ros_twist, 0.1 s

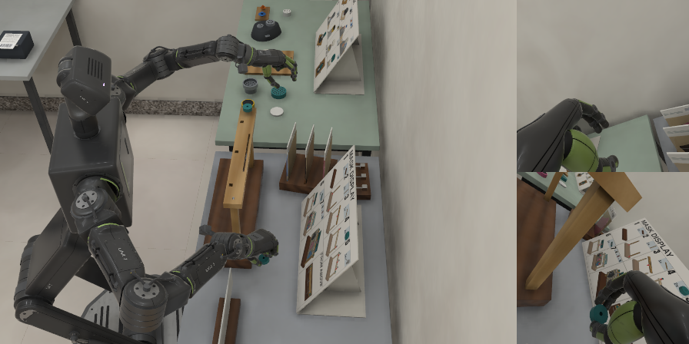R 444 -219 132, 17 2 -98, 72 68 14, 22, tips 16 27 124, 24 64 125, 6 65 126, -10 43 56, -22 42 51. L 592 341 306, 41 -3 -91, -91 -10 -40, 42, tips 15 -18 125, 24 -76 126, 7 -75 125, -10 -40 66, -22 -39 60. Base. Camera 349 -1261 1508, 6 71 -71, 99 -12 -4

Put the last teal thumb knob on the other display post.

right_twist: {linear: {x: 0.033, y: 0.029, z: 0.117}, angular: {x: -0.06, y: -0.17, z: 0.65}}
right_gripper: {position: 0.007}
right_thumb: {thumb_x: 0.000, thumb_y: 0.000, thumb_z: 0.000}
right_index: {index_x: 0.000, index_y: 0.000, index_z: 0.000}
right_middle: {middle_x: 0.000, middle_y: 0.000, middle_z: 0.000}
right_ring: {ring_x: 0.000, ring_y: 0.000, ring_z: 0.000}
right_little: {little_x: 0.000, little_y: 0.000, little_z: 0.000}
left_twist: {linear: {x: -0.014, y: -0.046, z: 0.009}, angular: {x: -0.22, y: 0.07, z: 0.73}}
left_gripper: {position: 0.042}
left_thumb: {thumb_x: 0.000, thumb_y: 0.000, thumb_z: 0.000}
left_index: {index_x: 0.000, index_y: 0.000, index_z: 0.000}
left_middle: {middle_x: 0.000, middle_y: 0.000, middle_z: 0.000}
left_ring: {ring_x: 0.000, ring_y: 0.000, ring_z: 0.000}
left_little: {little_x: 0.000, little_y: 0.000, little_z: 0.000}
cmd_vel: {linear: {x: 0.000, y: 0.000}, angular: {z: 0.00}}
